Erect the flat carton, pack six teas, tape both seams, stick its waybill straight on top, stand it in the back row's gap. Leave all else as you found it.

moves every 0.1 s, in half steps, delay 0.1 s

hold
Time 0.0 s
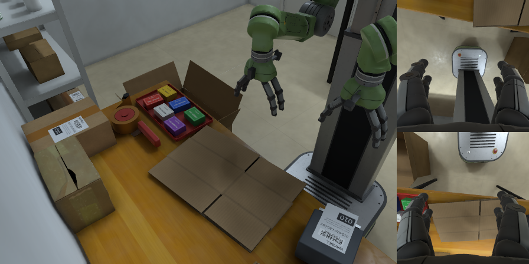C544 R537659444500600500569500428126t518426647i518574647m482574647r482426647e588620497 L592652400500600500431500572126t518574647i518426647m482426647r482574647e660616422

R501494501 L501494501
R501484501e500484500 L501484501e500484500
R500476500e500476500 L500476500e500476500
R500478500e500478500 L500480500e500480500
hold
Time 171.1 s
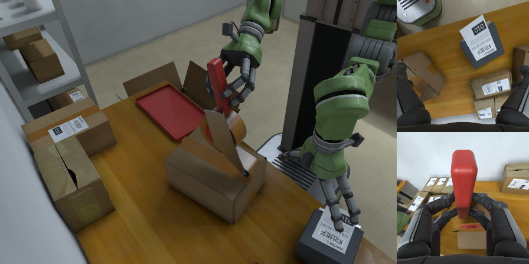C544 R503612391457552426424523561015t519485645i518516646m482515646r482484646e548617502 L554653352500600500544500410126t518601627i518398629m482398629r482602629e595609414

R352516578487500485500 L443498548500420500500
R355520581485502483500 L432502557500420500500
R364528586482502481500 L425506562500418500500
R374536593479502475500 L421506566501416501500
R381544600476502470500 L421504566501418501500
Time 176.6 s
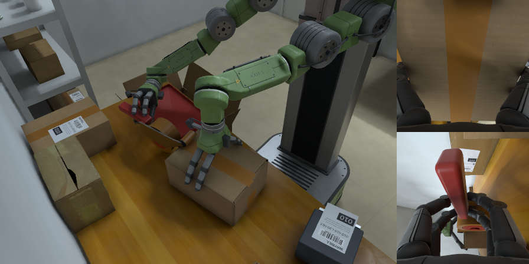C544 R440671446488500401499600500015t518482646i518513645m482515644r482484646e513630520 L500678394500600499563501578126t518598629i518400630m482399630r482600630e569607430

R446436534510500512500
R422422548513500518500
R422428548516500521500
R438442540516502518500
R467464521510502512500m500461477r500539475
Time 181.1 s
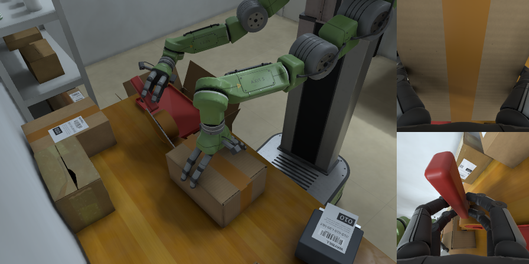C544 R448662456467522408473591532015t518481647i518512644m482516644r482484647e541626526 L500678394500600501424500435126t518597630i518400630m482399630r482600630e569615430

R505462494
R506458497
R504454496
R504450496
R503454497493498493500
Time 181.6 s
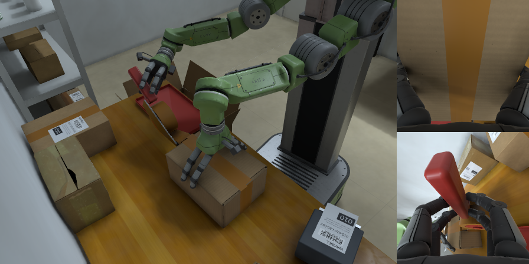C544 R448652456467523408472590532015t518481647i518512644m482516644r482484647e543624526 L500678394500600501424500435126t518597630i518400630m482399630r482600630e569615430

R503504500481498482500
R499560501467500471500i499467481m499461476r499539475
R505594494461500466500
R515592484464500469500
R525572477472500474500
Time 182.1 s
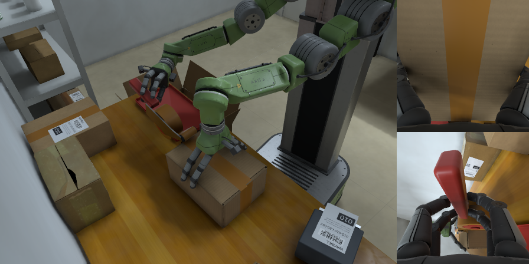C544 R449661455471508405490599511015t518482646i518513645m482515645r482484647e539627526 L500678394500600501424500435126t518597630i518400630m482399630r482600630e568615430

R523546478481502482500
R506506497
R482468522501498501500i500466479m500462478
R452434543510498510500
R434424559517500514500
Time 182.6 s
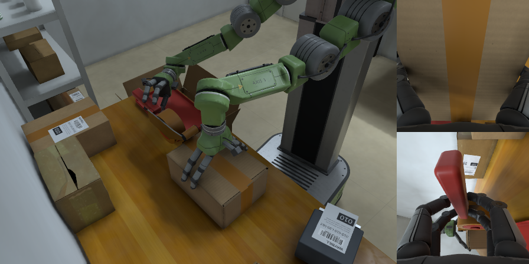C544 R448665456471502404497600502015t518482646i518513645m482515645r482484646e535631525 L501678393500600501424500436126t518597630i518400630m482399630r482600630e569615429

R434428559520500516500
R446440548520500516500
R468462528512500511500
R490484510504502504500
Re508546500
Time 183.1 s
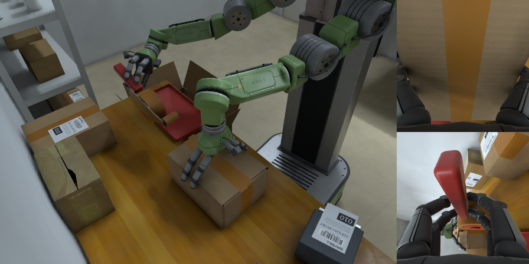C544 R435651467471513405485597518015t518482646i518513645m482515645r482484646e528625528 L501678393500600501424500436126t518597630i518400630m482399630r482600630e569615429

hold
R501494499 L504514507t500497502i500506505m500507505r500494505
R500458500 L504512507t500499501i500502502m500502502r500498502
R500420500 L504508507t500501500i500499500m500499500r500501500
R503430500 L504504507t500501499i500499500m500498499r500501500
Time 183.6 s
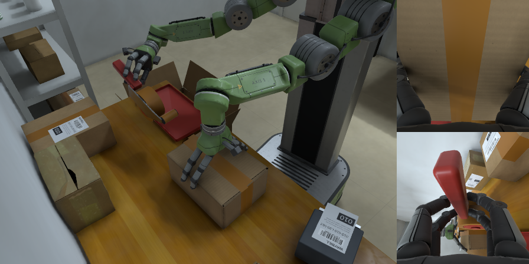C544 R434646467470513406484597519015t518482646i518513645m482515645r482484646e529624528 L501678393500600501423501436126t519598629i518399629m482399629r482602629e569615429

R504470501 L504496504t500501499i500499500r500501500
L504480504i500501500r500498501
L503460503
R503496500 L504436501t500501499
L506420500
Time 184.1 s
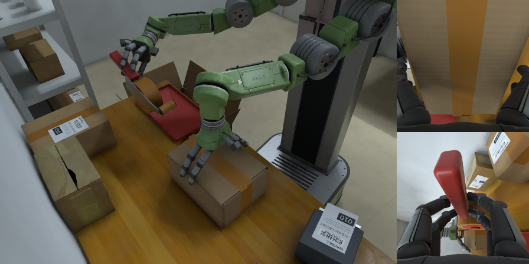C544 R434640468470513406485597519015t518482646i518513645m482515645r482484646e530622528 L501673394500600500423500436126t519599628i518399629m482397628r482601629e569615430

R506496500 L506438500
L503472500
L503494500
Lt500501500
hold
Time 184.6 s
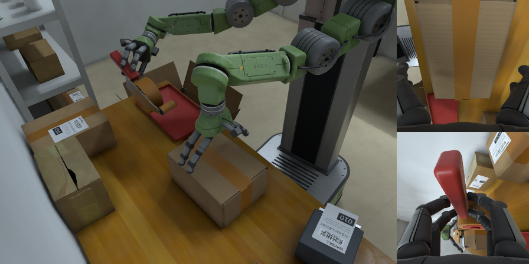C544 R434640467470513406485597519015t518482646i518513645m482515645r482484646e530622528 L501662394500600500423500436126t519600627i518400630m482397628r482600630e569611430

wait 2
L504498501
L504498501
R504496501 L506498500
L506498500
hold
L504498501
hold
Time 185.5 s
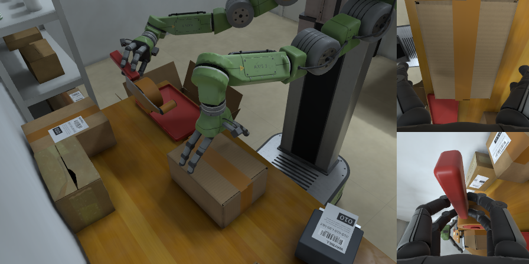C544 R434640468470513406485597518015t518482646i518513645m482515645r482484646e530622528 L501662394500600500423500436126t519601627i518400630m482397628r482600630e569611430

B502502501
B507510504
B515523508
B523535513
B529544517
B532549519
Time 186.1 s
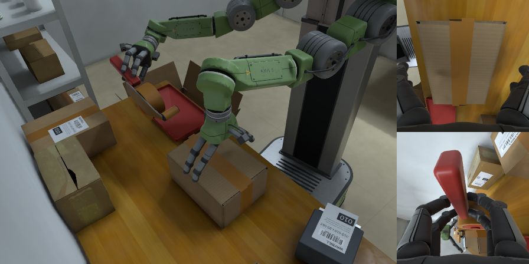C544 R437640456472513405484597518015t518482646i518513645m482515645r482484646e532622516 L506662384501600500424500435126t519601627i518400630m482397628r482600630e573611419

B533551519
B530547518
B526540515
B519530511
B512518507
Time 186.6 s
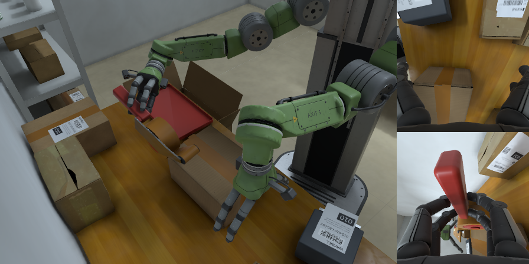C544 R449640414478514403483597518015t518482646i518513645m482515645r482484646e539622483 L522663346500600501429501430126t519601627i518400630m482397628r482600630e586611389

hold
hold
hold
hold
hold
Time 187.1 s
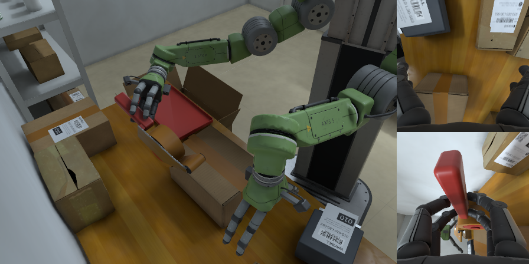C544 R451639408479513403483597517015t518482646i518513645m482515645r482484646e541622477 L525662342500600500429500429126t519601627i518400630m482397628r482600630e589611384

hold
hold
hold
hold
hold
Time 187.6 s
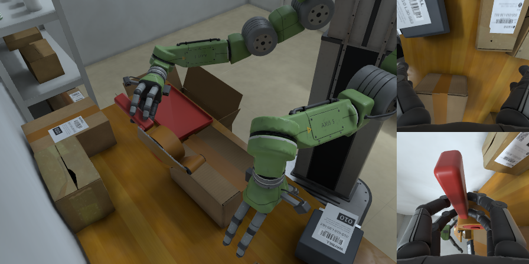C544 R451640407479513403483597517015t518482646i518513645m482515645r482484646e541622477 L525663341500600501430501429126t519601627i518400630m482397628r482600630e589611384

R500478511521498501500 L517498508493478507500t500498501i500502501m500502501r500498501
R498460523545496501500 L533498512488458513500t500492506i500508505m500509505r500492505
R497452530557494504500e479460496 L543498516485448516500t500488509i500513508m500513508r500487508
R498462531557492504500e469470492 L542496517485446519500t500488510i500513509m500513508r500487509
R494464530557488507500e454470487 L537498519486444520500t500489509i500511507m500512508r500489507
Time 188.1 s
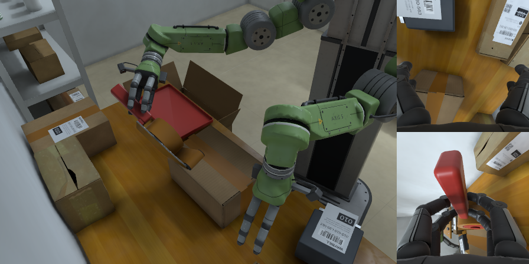C544 R450635412481538409480589541015t518482646i518513645m482515645r482484646e539616477 L530662343493599492449490415126t519595632i518407634m482405633r482593634e597618389

R492468529560484507500e446462482 L536500517488446522500t500490508i500512508m500511508r500489508
R492470526560480507500e443458476 L536500514489448523500t500489507i500513507m500512508r500487507
R492470526557476507500i499466480m499461477e441454472 L539500514491448524500t500489506i500512506m500512507r500488506
R495474526555472505500e445448468 L540500516491450527500t500490504i500512503m500514504r500486503
R497482527553470505500e455444466 L539500517492452529500t500492502i500510501m500513502r500490501e535518524
